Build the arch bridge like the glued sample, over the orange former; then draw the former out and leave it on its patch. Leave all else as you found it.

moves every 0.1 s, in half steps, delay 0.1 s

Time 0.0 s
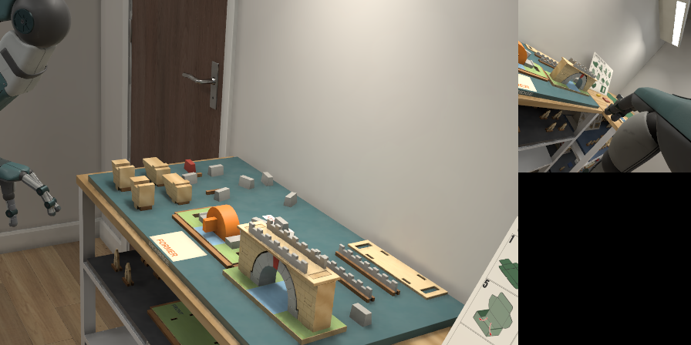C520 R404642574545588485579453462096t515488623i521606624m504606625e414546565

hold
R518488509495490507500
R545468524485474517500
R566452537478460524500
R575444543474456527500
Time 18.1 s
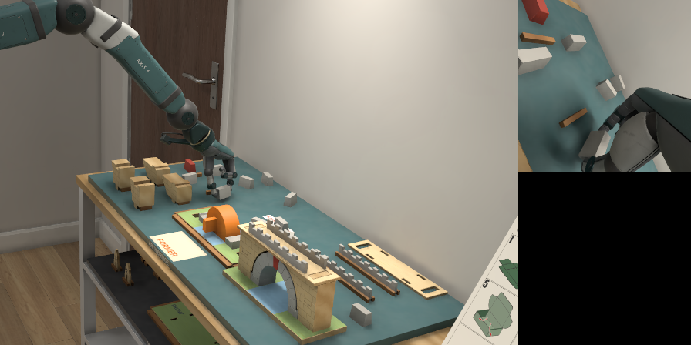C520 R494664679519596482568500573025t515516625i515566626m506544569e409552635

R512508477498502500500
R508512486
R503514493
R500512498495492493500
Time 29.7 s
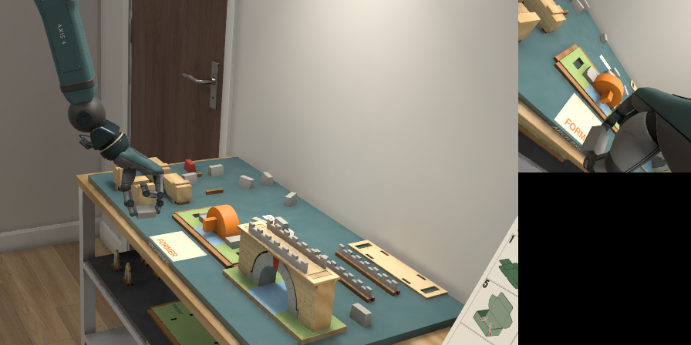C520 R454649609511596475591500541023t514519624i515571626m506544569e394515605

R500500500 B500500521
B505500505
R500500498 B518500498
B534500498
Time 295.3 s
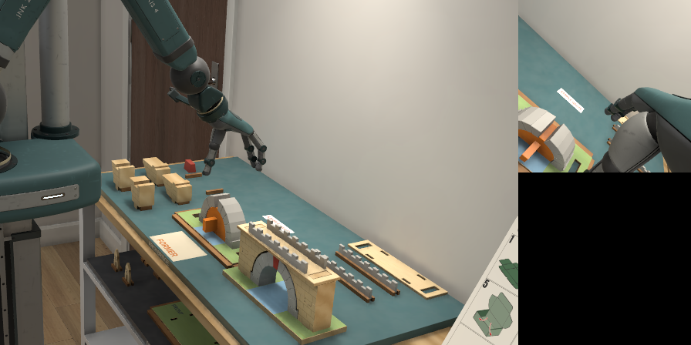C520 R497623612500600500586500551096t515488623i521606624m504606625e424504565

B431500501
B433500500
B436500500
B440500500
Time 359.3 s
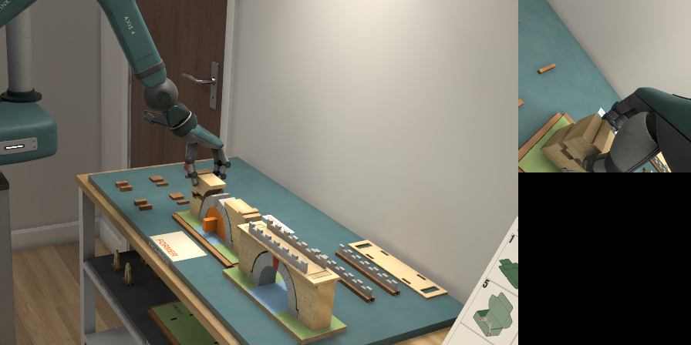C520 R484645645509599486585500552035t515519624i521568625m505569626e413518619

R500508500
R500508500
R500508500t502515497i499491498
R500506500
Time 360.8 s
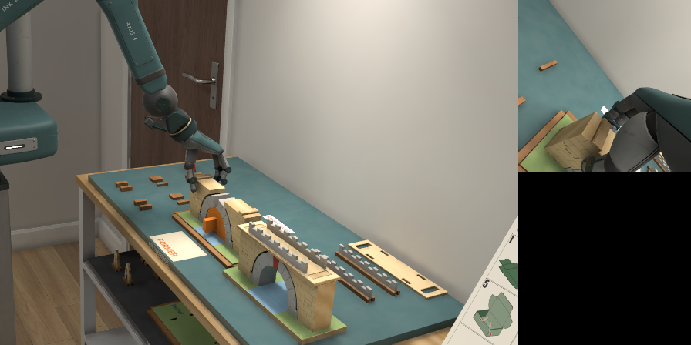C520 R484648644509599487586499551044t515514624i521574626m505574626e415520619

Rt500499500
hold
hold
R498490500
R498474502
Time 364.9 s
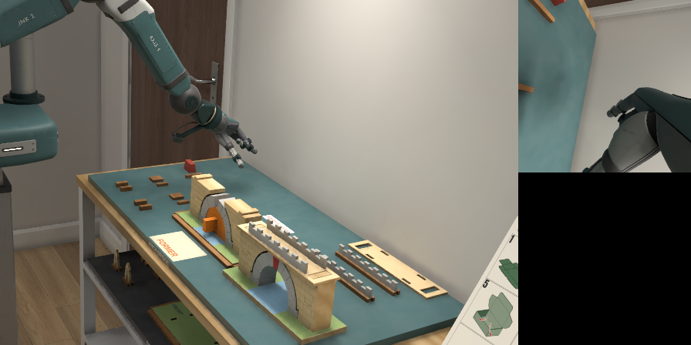C520 R508644684566573482527499596072t515488623i515605624m506543574e420535634

B550500501
B557500500
B562500500
B565500500
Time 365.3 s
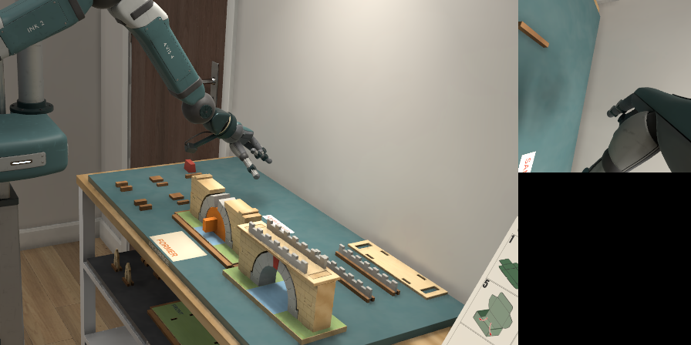C520 R518644665566573482527499596072t515488623i515605624m506543574e430535615

B566500501
B566500501
B564500501
B560500500
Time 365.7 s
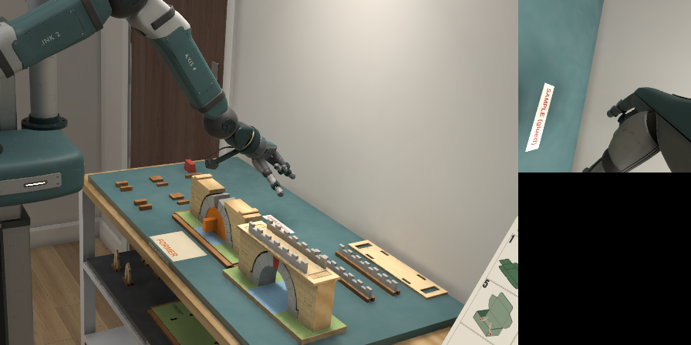C520 R532644640566573482527499596072t515488623i515605624m506543574e444535590

B554500500
B546500500
B538500500
B528500500
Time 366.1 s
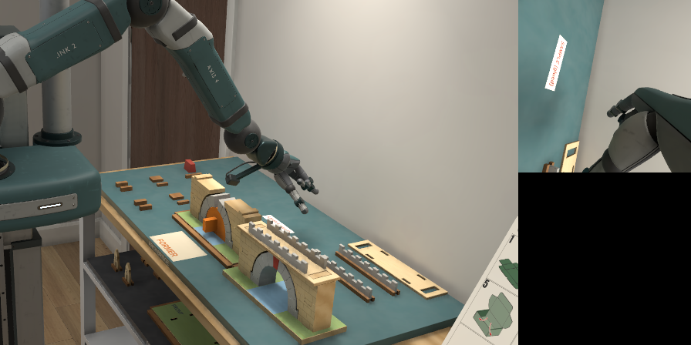C520 R543644618566573482527499596072t515488623i515605624m506543574e455535569

B517500500
B507500501
B501500506
B499500516
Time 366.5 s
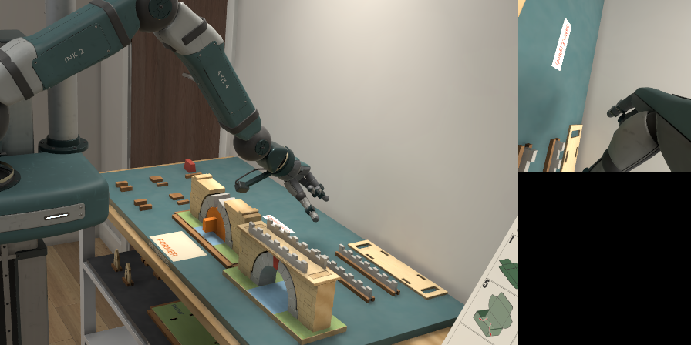C520 R547644611566573482527499596072t515488623i515605624m506543574e459535562

B500500529
R500500502 B500500540
R498500502 B500500549
B500500558
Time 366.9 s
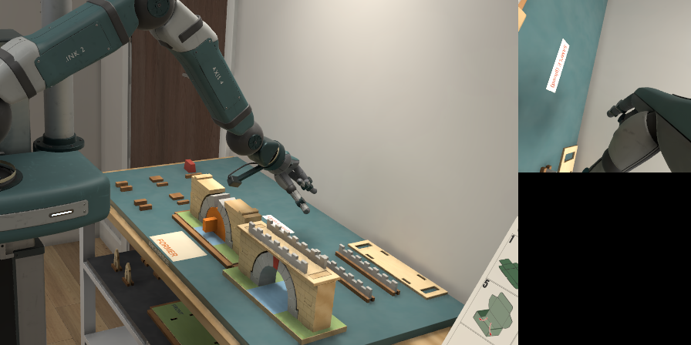C520 R541644624567573488519499598072t515488623i515605624m506543574e457535567

R498498500 B500500565
B500500571
B500500575
R498500500 B500500577
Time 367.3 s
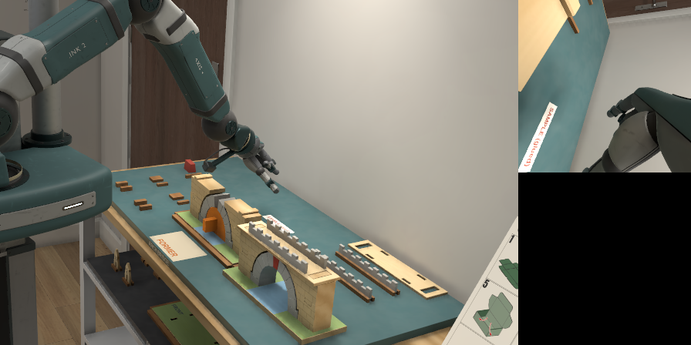C520 R521644651568573501500499600072t515488623i515605624m506543574e450535580

B500500577
B500500576
B500500573
B500500567
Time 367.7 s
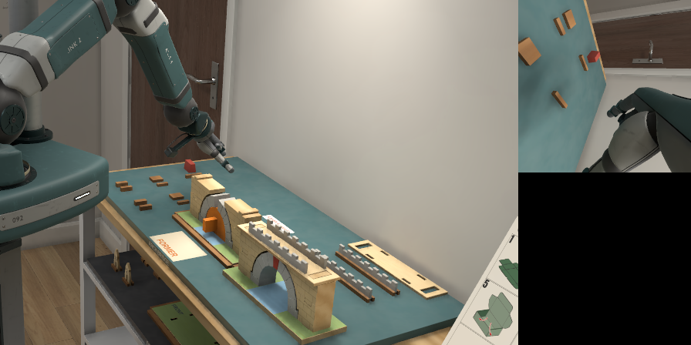C520 R490644679566573517477499597072t515488623i515605624m506543574e438535592

B500500561
B500500552
R500500500 B500500543
R502500500 B500500532
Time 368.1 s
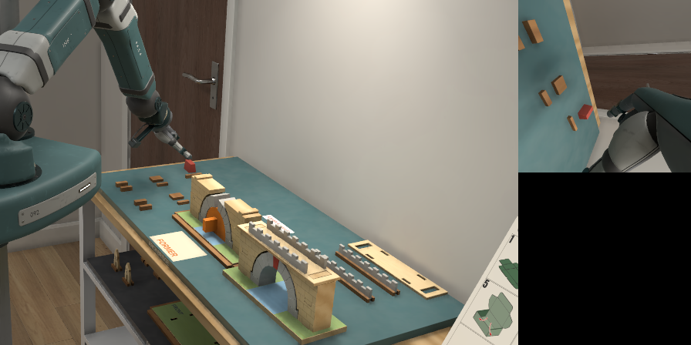C520 R461644695562573529459499591072t515488623i515605624m506543574e426535600

B500500521
B500500510
R502498498
hold
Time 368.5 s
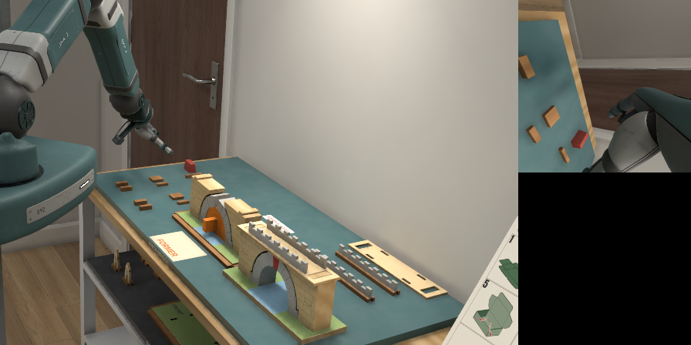C520 R450644699560573533453499588072t515488623i515605624m506543574e422535603

hold
hold
R509512525
R517526552t500507502i500495502
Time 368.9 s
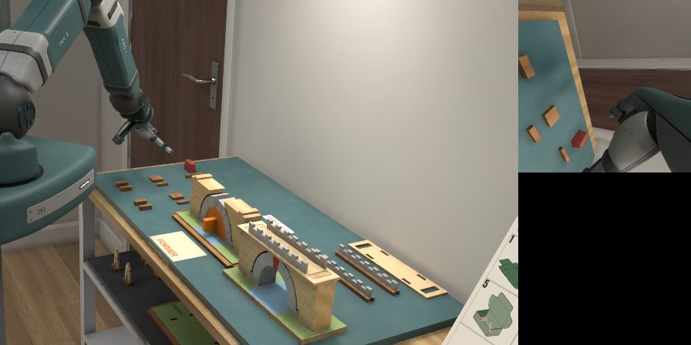C520 R450643699560573533453499588072t515488623i515605624m506543574e422535603

R521536569t500514502i500489502
R522538575500500498500t500513501i500489501
R521538573t500511500i500488500
R521536569i500490500
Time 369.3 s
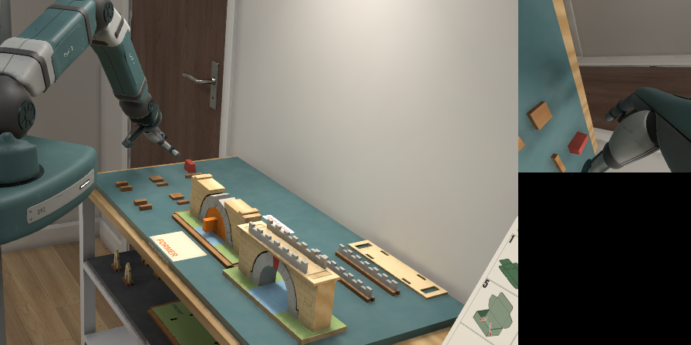C520 R455650713560573532453500588057t515497625i515595626m506543574e424550609

R520534557i500496500
R519530539t500501498i500495500
R511516518t500501499
R503504506502500500500t500504500i500496500
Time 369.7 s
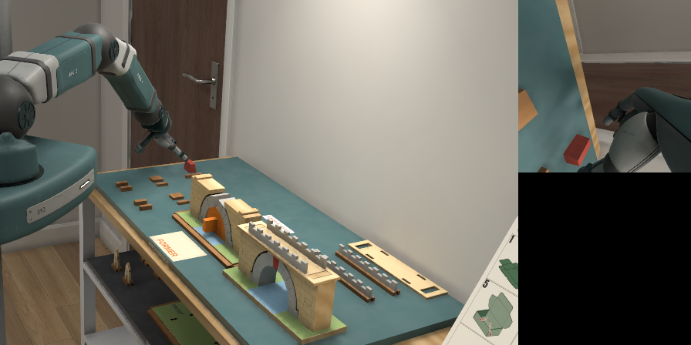C520 R460658725561573532453500588046t515504625i515587626m506543574e426568613

Rt500504500
Rt500501500i500499500
Rt500504500i500495500m500500499
Rt500502500i500500499m501500500
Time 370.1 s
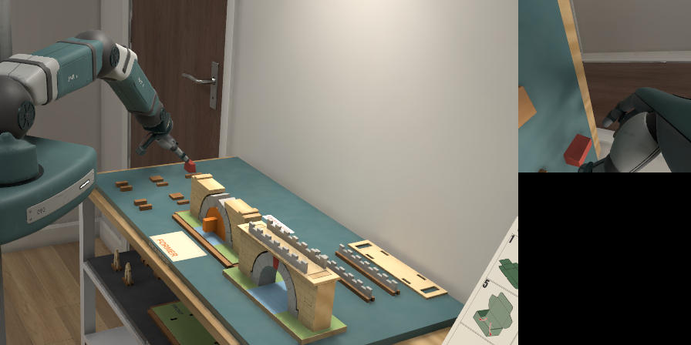C520 R461659726561572532453500588041t515508624i515583626m506543574e426570613

R507508503t500504500i500496500
R520524511498504502500t500501500i500503500m500500501
R527532513i500502500
R524528512500504500500
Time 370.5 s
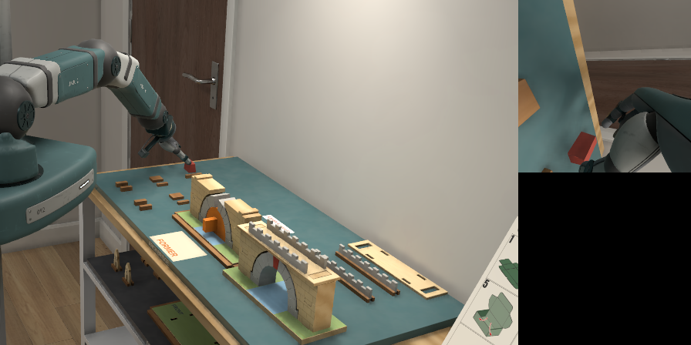C520 R463662727561573531455500589037t515511624i515582625m506543574e426575613

R518520507500502500500i500501500
R511514506
R507510505t500504500i500495500
hold
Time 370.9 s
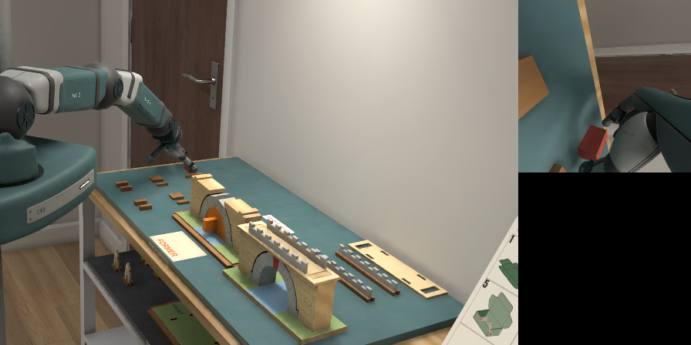C520 R467666729561573530456500590038t515511624i515584625m506543575e428586613

Rt500504500i500495500
Rt500504500i500495500
Ri500495500
Rt500504500i500495500
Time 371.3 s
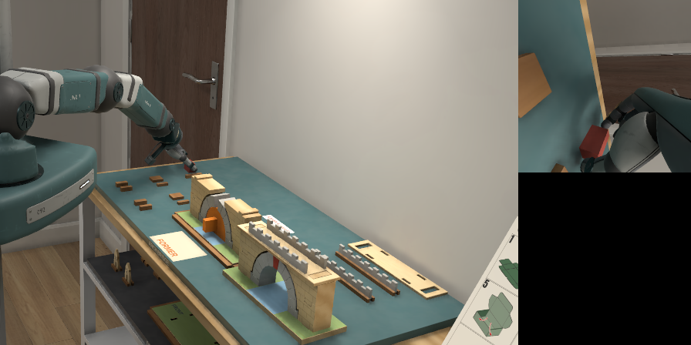C520 R467667729561573530456500590030t515515625i515577625m506543575e428587612

Rt500504500i500495500
Rt500504500i500495500
Rt500504500i500496500
Rt499500500i499500500
Rt500504499i500497499m500500498
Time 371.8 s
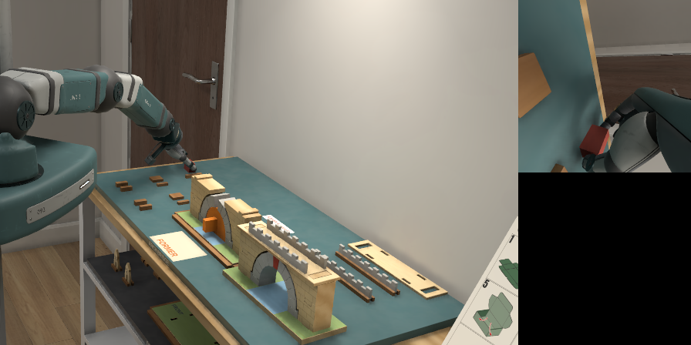C520 R467667729561573530456500590023t515519625i515572625m506543575e428587612

Rm500500497
Rt501505499i501495499m500500497
Rm500500497
R502490498t500504500m500500497
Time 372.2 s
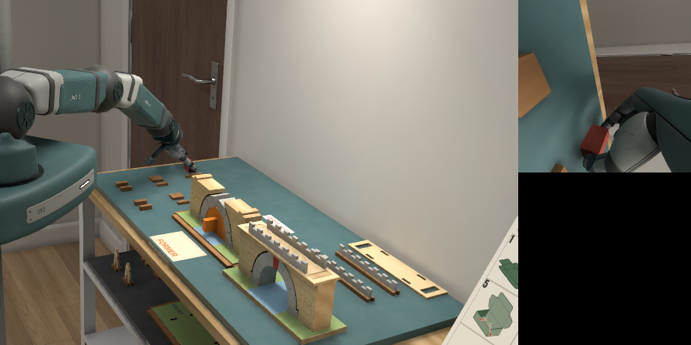C520 R467667729561573530456500590022t515520624i515572625m506543572e428587612

R503474495
R512460486500502500500
R525452469500504500500
R538460449500508500500
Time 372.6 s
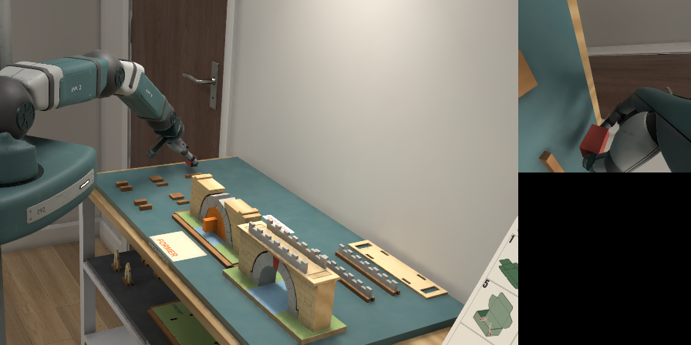C520 R469661727562573529457500590022t515520625i515571625m506543569e429580613

R551480432500510500500
R549506434500508498500
R540528450500506498500
R529538466500506500500
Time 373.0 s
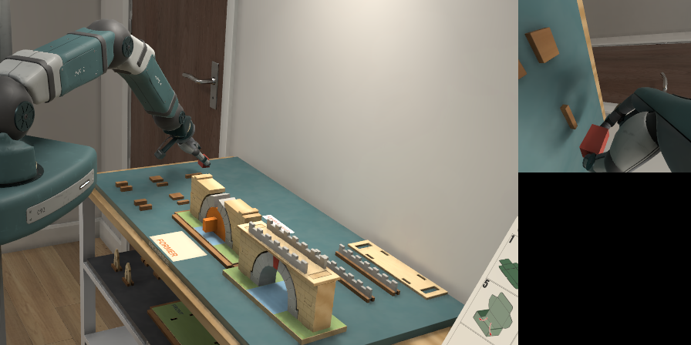C520 R478658714564572526462500593022t515520625i515571625m506543569e433563610

R519536480500504500500
R508530488
R503522495
R504512499497504507500
